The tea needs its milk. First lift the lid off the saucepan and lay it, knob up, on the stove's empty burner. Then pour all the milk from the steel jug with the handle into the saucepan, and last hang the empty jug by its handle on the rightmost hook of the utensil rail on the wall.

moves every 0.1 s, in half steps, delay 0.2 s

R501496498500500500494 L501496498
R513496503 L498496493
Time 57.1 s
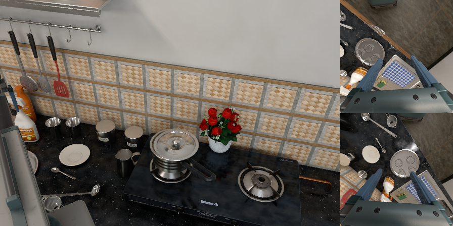C538 R339700499500600500413500450080e351637477 L264700455500600500414500449080e278637434

R534496513500498500500 L493496484500498500500
R560496525 L488496468500496500500
R584496535500496500500 L481496455500494500500
R599496538500496500500 L477496446502492501500
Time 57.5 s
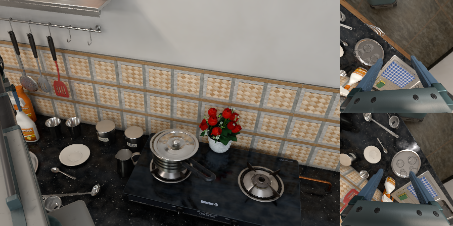C538 R345700502500600500414500449074e357637479 L263700452500600499415500448080e276637431

R605496537500496500500 L476496445502492501500
R606496533500496500500 L481496452500492500500
R606496530500494500500 L486496464500494500500
R607496526 L494496479
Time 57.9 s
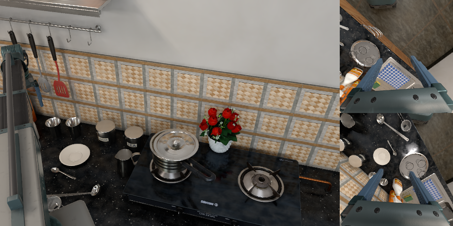C538 R367700510500600499416499446074e375637486 L258700441500600500418500443080e273637421

R611496524501496498500 L498496490
R611496521501496498500
R609496517501496498500
R610496513500496500500
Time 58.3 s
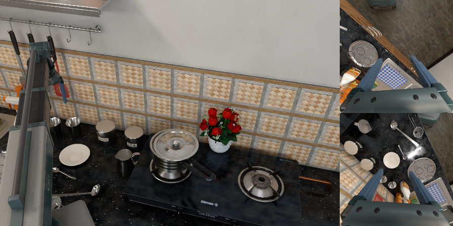C538 R389700516500600500417500444074e395637491 L257700439500600500418500442080e272637418

R610496507500494500500
R610496504
R611496503501496498500
R611496500501494498500
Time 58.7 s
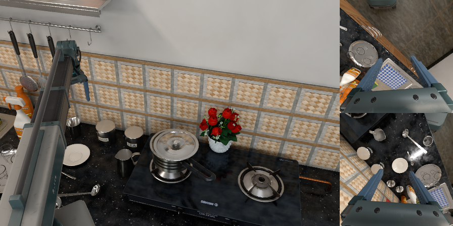C538 R415700518500600500419499441074e415637493 L257700439500600500418500442080e272637418

R610496494
R608496490500496500500
R611496487500496500500
R609496483500494500500
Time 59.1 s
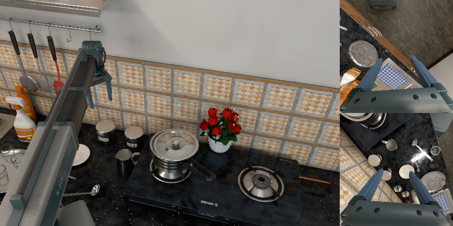C538 R436700518500600500421500438074e435637492 L257700439500600500418500442080e272637418

R609496480
R607496476501496498500
R607496473501496498500
R608496469500494500500
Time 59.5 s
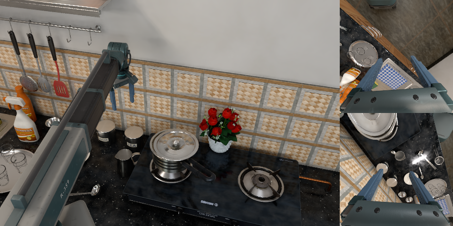C538 R459700514499600500424500436074e455637489 L257700439500600500418500442080e272637418

R605496466
R606496462498496499500
R603496459500496497500
R601496455501494498500
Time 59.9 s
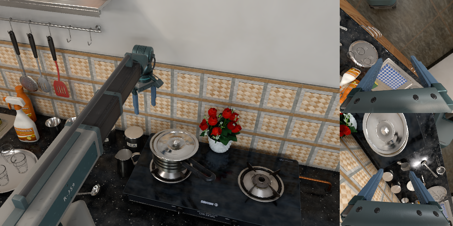C538 R485700507499600500426499433074e474637483 L257700439500600500418500442080e272637418

R597496451
R583496455500496500500
R564496465
R538496477498498499500
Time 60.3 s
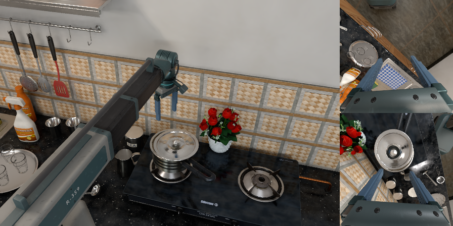C538 R504700498499600500428500430074e492637475 L257700439499600500418500442080e272637418

R515496489
hold
hold
hold
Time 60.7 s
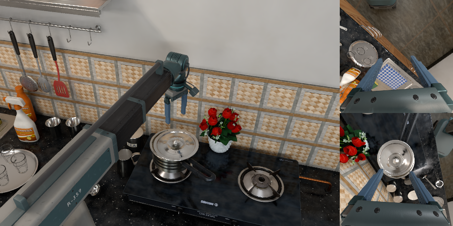C538 R507700496500600500429500430074e496637473 L257700439499600500418500442080e272637419

hold
R498496496
R500496494 L498498493
hold
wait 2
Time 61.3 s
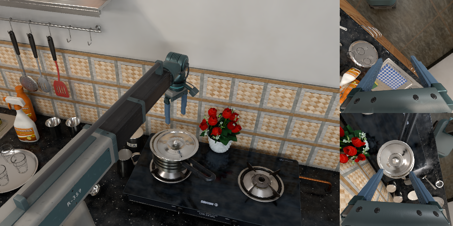C538 R507700496500600500429500430074e496637473 L257700438499600500418500442080e272637418

hold
R500502497e498506499 L500504497e499506502
R498514496e498518499 L500516497e499518502
R498530496e498534499 L500532497e499534502
R498544499e498542499 L500544497e499542502
R498554499e500546500 L500554497e500546500
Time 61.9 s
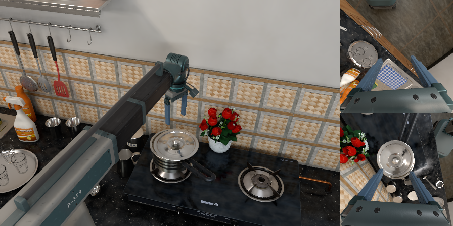C538 R507703495500600500429500430074e496641473 L257702438499600500418500442080e272641418

R500556497e500546500 L500556497e500546500
R501556496e500546497 L500558497e500546500
R501554496e501546498 L500554497e500546500
R500554497e500546500 L500554497e500546500
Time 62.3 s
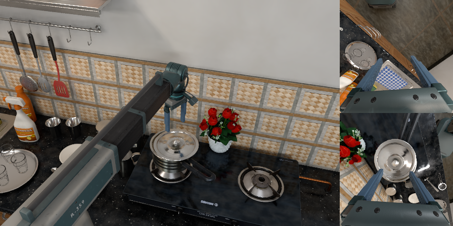C538 R507713496500600500429500430074e496651473 L257712439500600500418500442080e272651418

R500556497e500546500 L500556497e500546500
R500554497e500546500 L500556497e500546500
R500554497e498546499 L500556497e499546502
R500552497e500546500 L500552497e497546500
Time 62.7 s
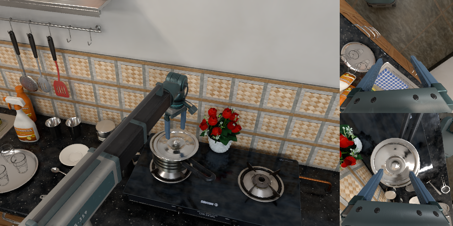C538 R507723496500600500429500430074e496661473 L257722439499600500418500442080e272661418

R498544499e498546499 L500546497e497546500
R498530499e498534499 L500530497e497534500
L500512497
hold
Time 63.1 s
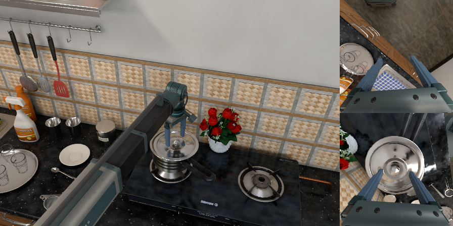C538 R507732496500600500429500430074e496670473 L257732439500600500418500442080e272670418

hold
hold
hold
R501496498
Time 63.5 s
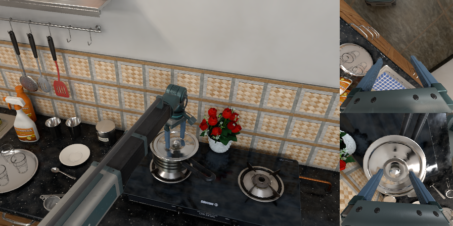C538 R507733496500600500429500430074e496670473 L257733439499600500418500442080e272670418

R506496500500500500460
R506496500500500500460
R501496498500500500460
hold
R500496497501500498460
R500496497503500500460
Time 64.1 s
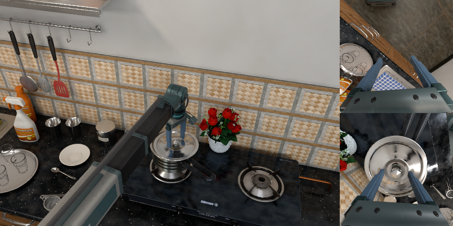C538 R508733496500600499429499430046e496670474 L257733438499600500418500442080e272670418

R500496497502500501466
hold
hold
hold
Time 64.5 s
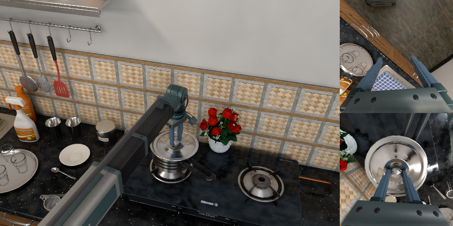C538 R508733496500600500429500430032e496670473 L257733438499600500418500442080e272670418

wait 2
R500492497 L500492497
R500480497e499482502 L500480497e497482500
R500462497e499468502 L500462497e497468500
R500446497e499456502 L500448497e497456500
R498440496e499454502 L500442497e497454500
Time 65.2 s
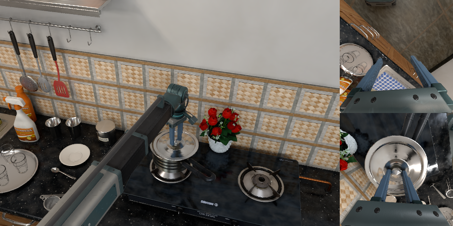C538 R508730496500600500429500430032e497667473 L257730439500600500418500442080e272667418

R498440496e499454502 L500442497e497454500
R500448497e499456502 L500450497e497456500
R500462497e499466502 L500464497e497466500
R500480497 L500482497
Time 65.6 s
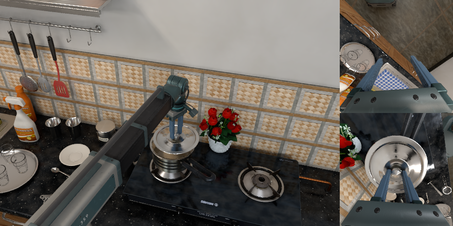C538 R508721496500600500429500430032e496657473 L257721439500600500418500442080e272657418

hold
hold
hold
hold
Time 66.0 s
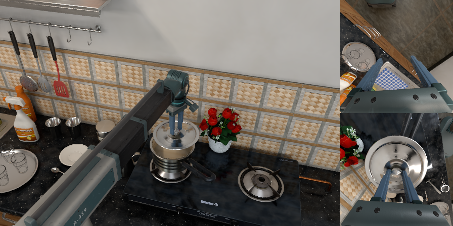C538 R508718496500600500429500430032e496655473 L257717439499600500418500442080e272655418

R510496477
R521496454
R533496428498502499500
R541496409
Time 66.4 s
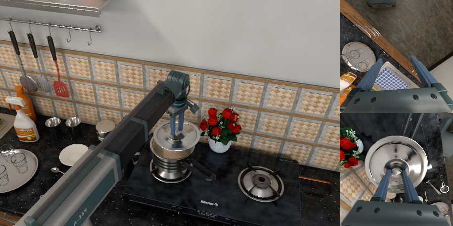C538 R511718490500600500429500430032e498655469 L257718439499600500418500442080e272655418

R546496400
R552496399499502502500
R559496403
R567496410
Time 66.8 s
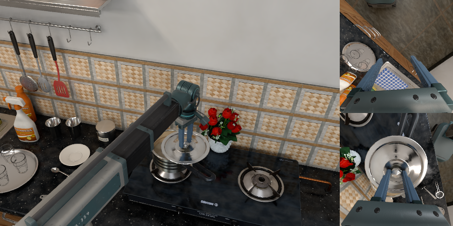C538 R521718470499600499428499431032e505655452 L257717438499600500418500442080e272655418

R579496423498498499500
R589496439
R601496462498498499500
R606496483500496500500
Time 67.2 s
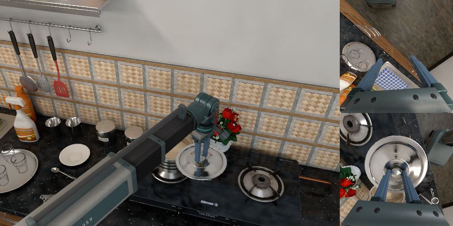C538 R538718455499600499428499430032e519655438 L257717439500600500418500442080e272655418

R608496503500496500500
R608496516500496500500
R604496526501494498500
R603496533 L497498497
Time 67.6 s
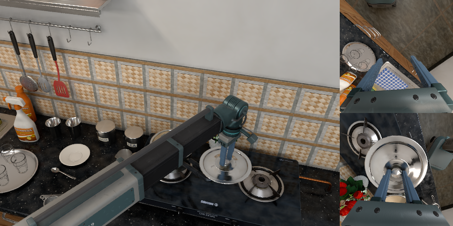C538 R561718457499600498431498428032e540655440 L257717439499600500418500442080e272655418

R602496540501496498500
R600496543501494498500
R597496546501494498500
R590496545501496498500
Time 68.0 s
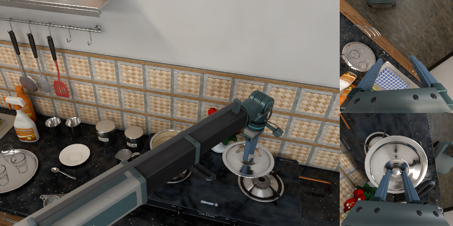C538 R580718465500600499433499426032e561655449 L257717439499600500418500442080e272655418

R573496538501496498500
R553494527
R528494513
hold
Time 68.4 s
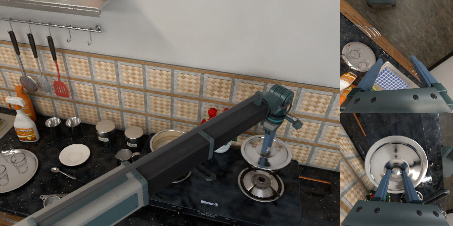C538 R597718474500600499435500424032e576655458 L257717439499600500418500442080e272655418

hold
hold
hold
R500502497e501506498 L500504497e500506500
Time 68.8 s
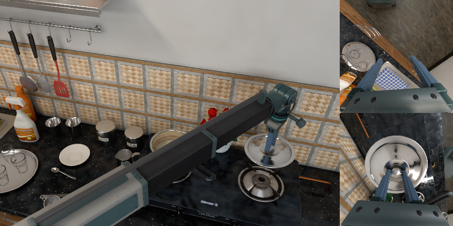C538 R598718474500600500435500424032e577655458 L257717439499600500418500442080e272655418

R500514497e501518498 L500516497e500518500
R500528497e501532498 L500530497e500532500
R498540499e500540500 L500542497e500540500
R498550499e500546500 L500552497e500546500
R497556497e500546500 L500558497e500546500
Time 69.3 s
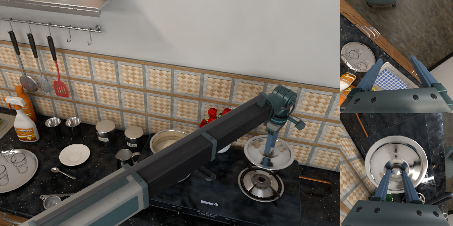C538 R598724474500600500435500424032e577660459 L257723439499600500418500442080e272660418

R498554496e501546498 L500558497e500546500
R500552497e501544498 L498556496e500544500
R500554497e501544498 L498558496e499544502
R500554497e501546498 L498556499e499546502
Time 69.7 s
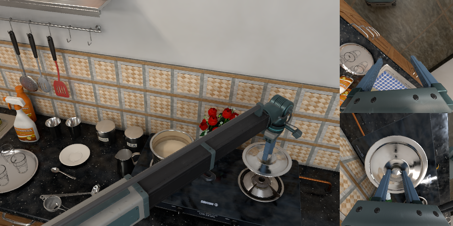C538 R598732474500600500435500424032e577671459 L257732439500600500418500442080e272671418

R498554496e501544498 L498556499e499544502
R500554497e501546498 L500558497e500546500
R500552497e500544500 L498556496e500544500
R500552497e500546500 L500556497e500546500
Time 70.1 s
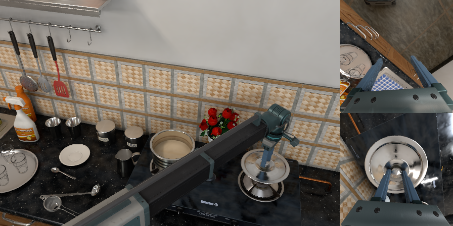C538 R598742474500600500435500424032e577681458 L257742439499600500418500442080e272681418

R498554499e500546500 L498556499e500546500
R498550499e500546500 L500554497e500546500
R498540499e500544500 L500544497e500544500
R498526496e501532498 L500528497e500532500
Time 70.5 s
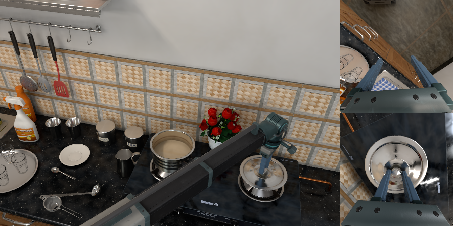C538 R598754474500600500435500424032e577691459 L257753439499600500418500442080e272691418

L498510499
hold
hold
hold
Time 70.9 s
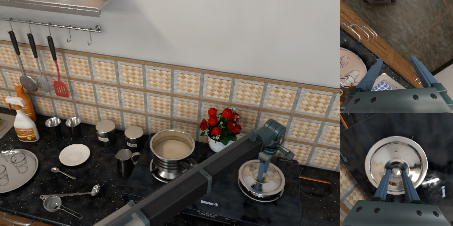C538 R598758474500600499435500424032e577695459 L257757439499600500418500442080e272695418

R500496497500500500530
hold
hold
hold
hold
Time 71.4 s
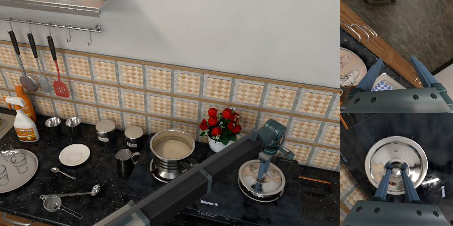C538 R598758474500600499435500424041e577694459 L257757439499600500418500442080e272694418

hold
hold
R486496501505500504500
R465496504511500512500
R444492507517500520500
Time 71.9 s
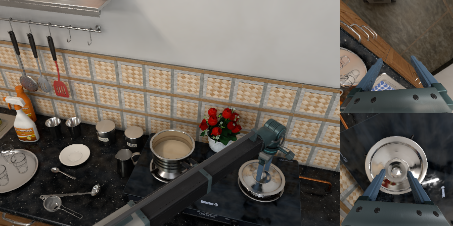C538 R597758474500600500435500424062e577694458 L257757439499600500418500442080e272694418

R430488511522500527500
R420482513525500529500
R417474514525500529500
R416468515527500531500
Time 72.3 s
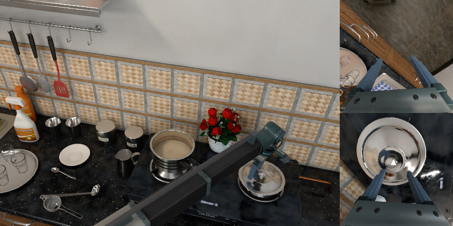C538 R585756476485598512435500424062e574695452 L257757439499600500418500442080e272695418

R416462515527500531500
R419458515527498531500
R417452514526496528500
R416448515528496529500
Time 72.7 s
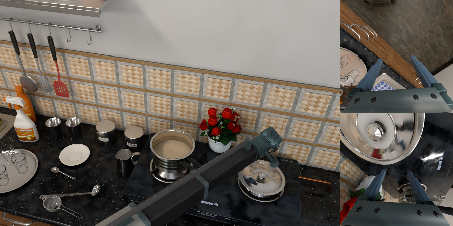C538 R566749481462587532436500424062e569695445 L257757439499600500418499442080e272695418

R415442514528496529500 L498498496
R414438511528496529500
R413434510528494529500
R412430511526492528500
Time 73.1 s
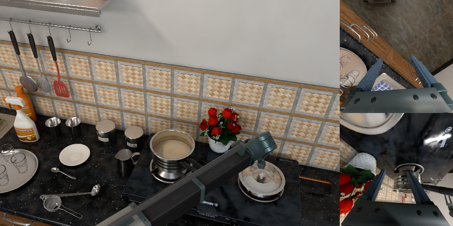C538 R550740484447572545437502422062e562695440 L257757438499600500418499442080e272695418

R409428511526492528500
R403428509526490528500
R400430512522490527470
R396440517517490523500
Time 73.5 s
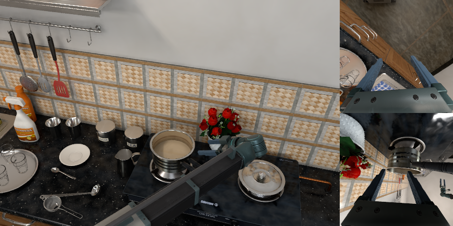C538 R531726486432550553441505420062e552695437 L257757438499600500418499442080e272695418

R394452520513488519500
R390470527505488512500
R395490534498488506500
R398510539491488498500
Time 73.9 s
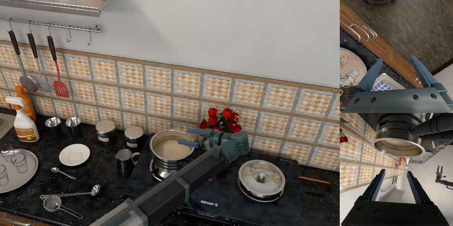C538 R509716491421533552447506415061e538695442 L257757438499600500418499442080e272695418

R405526543488488490500
R410540544485490484500
R416552546481492479500
R423560544479492472500
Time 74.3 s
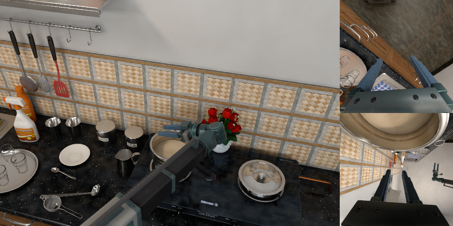C538 R486721501419541541455500411032e521695455 L257757438499600500418499442080e272695418

R427564543479492469500
R433564538480494467500
R435562536482494466500
R440558530485494466500
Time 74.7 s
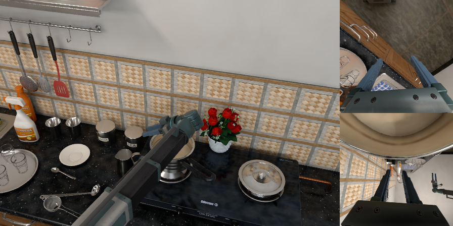C538 R470734511428563529460496409032e503695470 L257757438499600500418499442080e272695418

R444554528486494464500
R449548522487494463500
R453544521487496463500
R460540516487498463500
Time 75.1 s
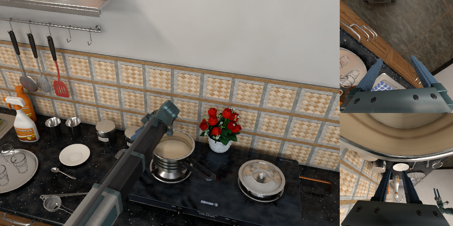C538 R459745517443580519462495407032e483695482 L257757438499600500418499442080e272695418

R467534514490498462500
R475528508490498462500
R485522503490502462500
R497516495490506462500
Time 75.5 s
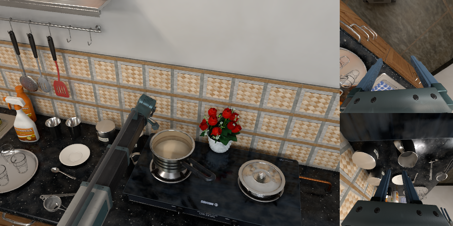C538 R451754521467594510464497407032e464695490 L257758438499600500418500442080e272695418

R508510488490510465500
R516504482489512472500
R521500481491510479500
R516498485495508488500
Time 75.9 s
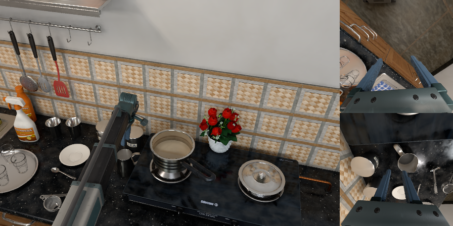C538 R451757520492600504458500409032e451695492 L257758438499600500418500442080e272695418

R508496491
hold
hold
hold
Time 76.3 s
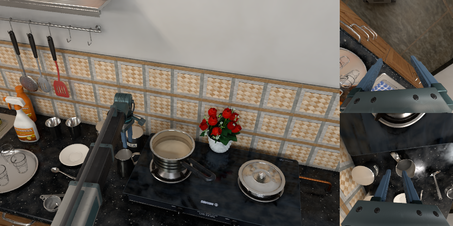C538 R454758517500600500454500411032e450695492 L257758438499600500418500442080e272695418

hold
R500498497 L501498498
R500508497e499512502 L501508498e499512502
R500524497e497528503 L500524497e499528502
R500540500e497540503 L498542499e497540500
R500550500e497546503 L498550499e499546502
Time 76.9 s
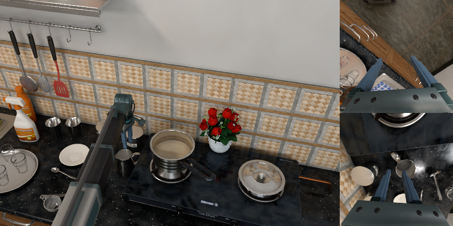C538 R454760517500600500454500411032e450697492 L257760438500600500418500442080e272697418

R500548497e499546502 L501550498e499546502
R500540497e499544502 L500540497e500544500
R500526497e499530502 L500526497e499530502
hold
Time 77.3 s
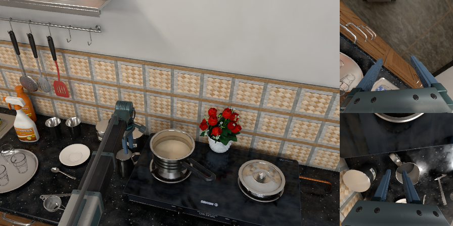C538 R454770517500600500454500411032e450707492 L257770438500600500418500442080e272707418

hold
hold
hold
hold
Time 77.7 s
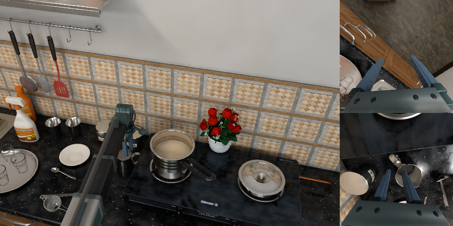C538 R454771517500600500454500411032e450708492 L257771438499600500418500442080e272708418

R501496498500500500468
hold
hold
hold
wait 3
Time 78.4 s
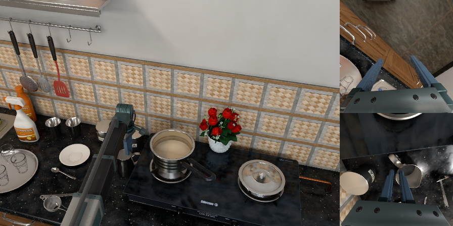C538 R454771518500600501454501411005e450708492 L257771438499600500418500442080e272708418

R498496496
R493496502498504499500
R484496513497512500500
R475496523499520502500
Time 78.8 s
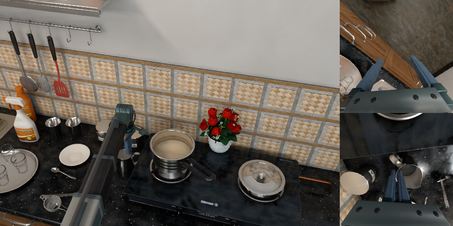C538 R453771518501600501453501412004e449708492 L257771438499600500418500442080e272708418

R472496526500528503500
R472496526502534501500
R476496522502538501500
R480496517500538500500
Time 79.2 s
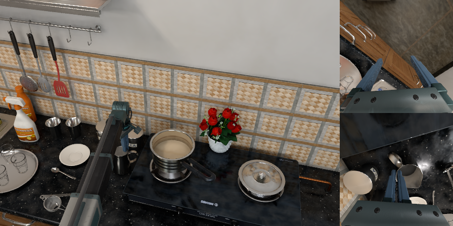C538 R448771523500600500437500422004e445708497 L257771438499600500418500442080e272708418

R482496511499536502500
R484496510500536503500
R486496507502536501500
R488496505502536501500
